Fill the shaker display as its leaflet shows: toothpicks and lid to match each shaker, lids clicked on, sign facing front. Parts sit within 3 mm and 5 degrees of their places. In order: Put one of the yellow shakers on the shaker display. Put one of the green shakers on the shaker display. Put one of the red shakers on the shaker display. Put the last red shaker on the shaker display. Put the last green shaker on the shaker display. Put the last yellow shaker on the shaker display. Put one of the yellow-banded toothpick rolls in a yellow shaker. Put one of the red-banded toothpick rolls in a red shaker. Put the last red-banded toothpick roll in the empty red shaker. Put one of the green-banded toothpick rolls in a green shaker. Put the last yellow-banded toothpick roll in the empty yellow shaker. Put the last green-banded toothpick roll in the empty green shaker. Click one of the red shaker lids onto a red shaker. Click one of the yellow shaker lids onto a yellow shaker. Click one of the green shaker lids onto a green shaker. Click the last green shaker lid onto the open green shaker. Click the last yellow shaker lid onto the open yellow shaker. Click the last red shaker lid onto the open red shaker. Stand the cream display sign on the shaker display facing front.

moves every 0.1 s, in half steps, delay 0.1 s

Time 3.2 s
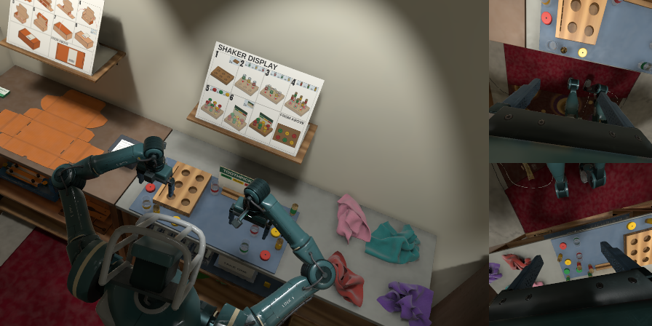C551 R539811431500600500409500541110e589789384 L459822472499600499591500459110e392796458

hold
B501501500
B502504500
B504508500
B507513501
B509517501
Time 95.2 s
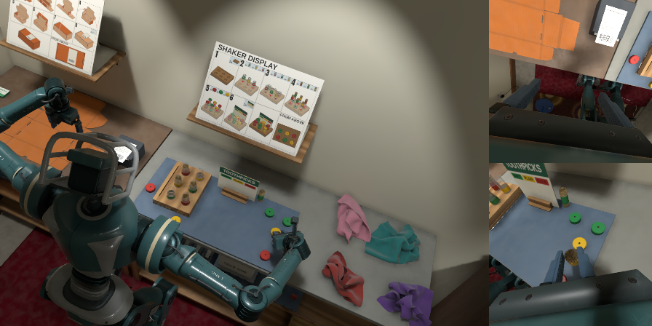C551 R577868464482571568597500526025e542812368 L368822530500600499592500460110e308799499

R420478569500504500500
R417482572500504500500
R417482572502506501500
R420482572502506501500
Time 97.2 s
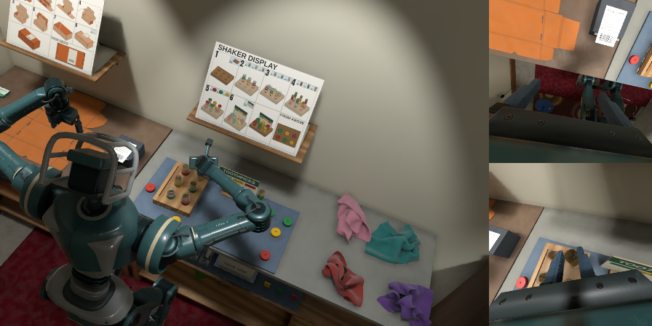C551 R497851535493571570599500510025e547800438 L368822531500600499592500460110e308800500

hold
hold
R500518500
R500532500
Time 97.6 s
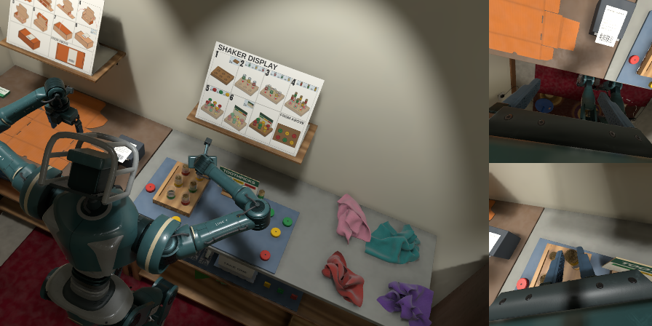C551 R496851535493571570600500510025e547799438 L368822531500600499592500460110e308799499

R500538500
R500538500
R500542500
R500544500
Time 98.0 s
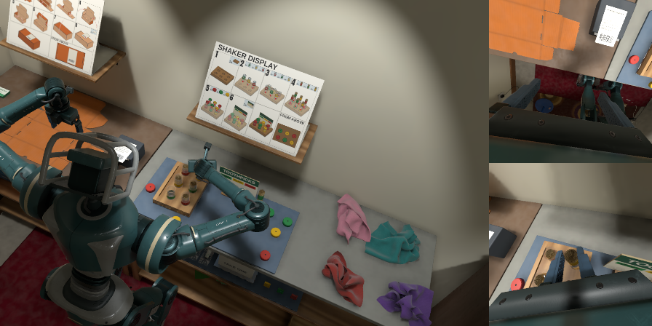C551 R496859535493571570600500510025e547803439 L368822531500600499592500460110e308799499

R500536500
R500526500
R502516501
R501510498
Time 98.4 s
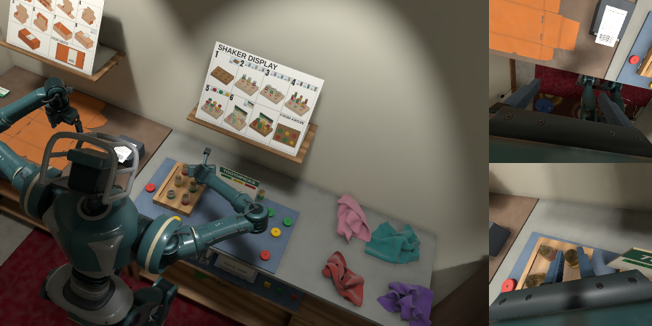C551 R496866535493571570600500510025e546808440 L368822531500600499592500460110e308799499

hold
R500500500
hold
hold
R500500500500500500514
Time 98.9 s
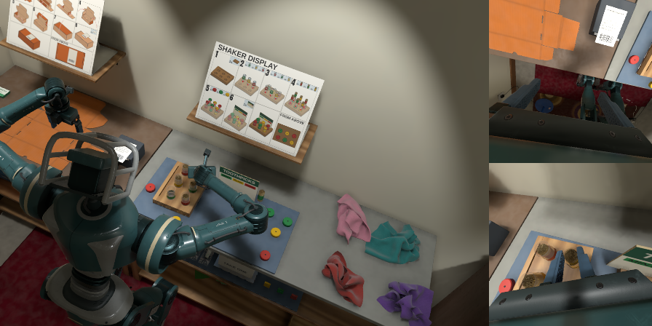C551 R496868535493571570600500510025e546809440 L368822531500600499592500460110e308799499

R500500500500500500511
hold
hold
hold
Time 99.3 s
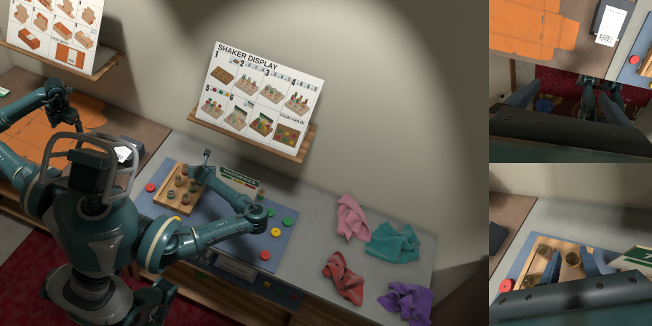C551 R496868535493571570600500510036e546809440 L368822531500600499592500460110e308799499

hold
R502486497
R508474493500496500500
R519476482500490500500
R533490468498484499500e518480448
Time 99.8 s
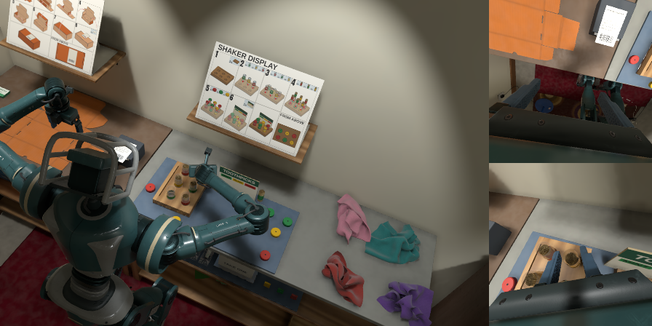C551 R497864534491571570599500512036e547807439 L368822531500600499592500460110e308799499

R550496450497478500500e523476426
R563500437496472499504e523478411
R571502434496470499500
R574504433496470499500
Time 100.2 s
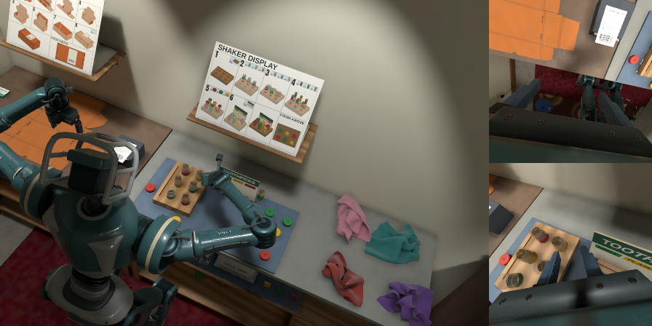C551 R509863523480573566596500529040e551803424 L368821531500600499592500460110e308799499

R577504439496468499500
R579506443497468498500
R584506449497466498500
R589506456497466498500
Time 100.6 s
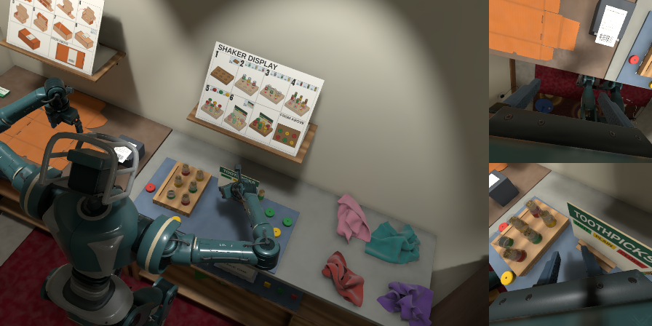C551 R526865510468575558587500549040e553805406 L368822531500600499592500460110e308800499

R594504465497466498500
R599504472497466498500
R601506483497466498500
R599508494498468496500e502502565
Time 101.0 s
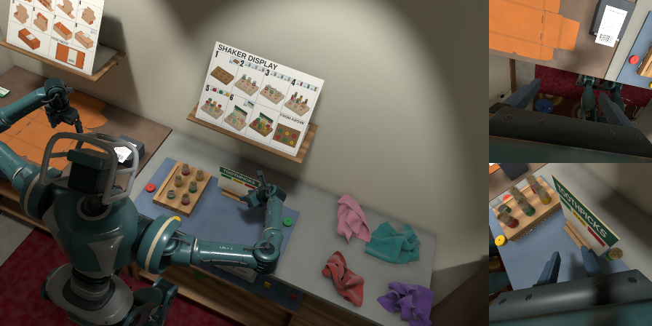C551 R547865502455576547573500569040e553807404 L368822531500600499592500460110e308800499

R588510511498472496500
R573512527498474496500
R546514542500478497500
R524514550498482496500
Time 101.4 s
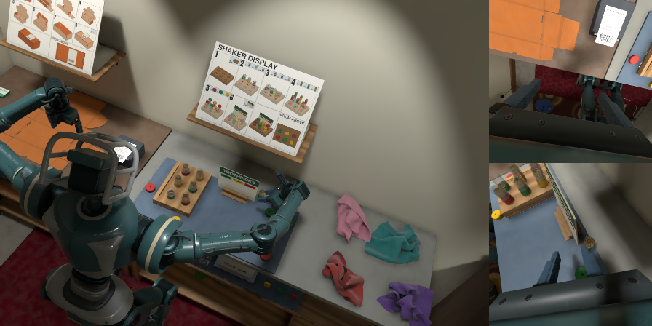C551 R564867506448578536557500582040e552809422 L368822531500600499592500460110e308799499

R511512547498486496500
R504510537500490497500
R503508525500494497500
R502506520e451524581
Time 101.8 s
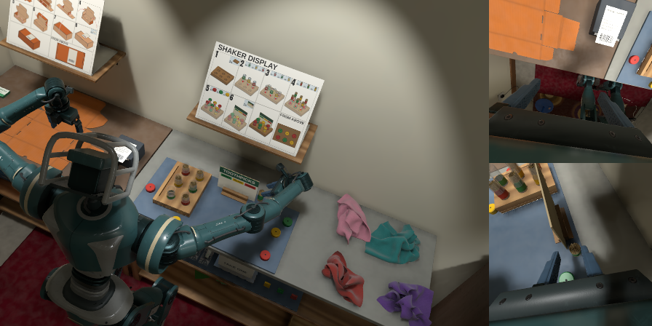C551 R566869514446578531549500587040e544814444 L368822531500600499592500460110e308799499

R497504513498498499500e443522575
Re466512542 Le498494499
hold
R500498500
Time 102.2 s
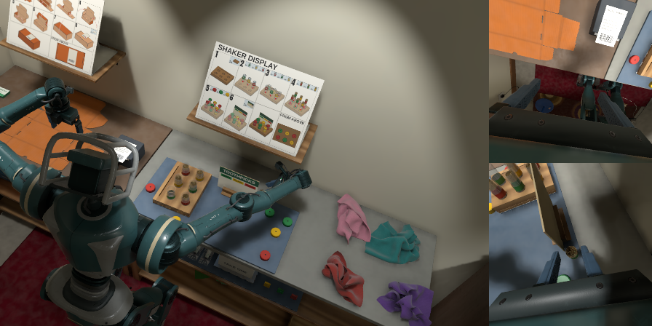C551 R566870516446579529548500588040e535818457 L368822531499600499592500460110e308799499

hold
hold
R498504503e514500483
R494510508e526496464
